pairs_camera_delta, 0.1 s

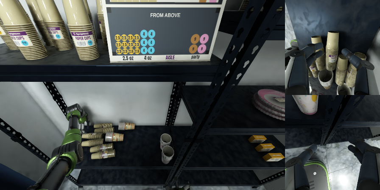R 218 546 669, 32 22 92, 94 -19 -28, 81, tips 0 -50 145, 12 48 147, -12 48 147. L -472 291 904, 3 94 34, 2 -34 94, 48, tips 0 33 146, 12 -32 147, -12 -32 147. Base. Head 0 38. Camera 1436, 0 -79 -62

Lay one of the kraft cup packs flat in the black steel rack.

R: position x=+0 y=+0 z=+0 grip=+1 thumb thumb_x=+0 thumb_y=+0 thumb_z=+0 index index_x=+0 index_y=+0 index_z=+0 middle middle_x=+0 middle_y=+0 middle_z=+0 | L: position x=-14 y=+3 z=+3 rotation rx=+0.3 ry=-1.6 rz=+1.5 thumb thumb_x=+0 thumb_y=+0 thumb_z=+0 index index_x=+0 index_y=+0 index_z=+0 middle middle_x=+0 middle_y=+0 middle_z=+0
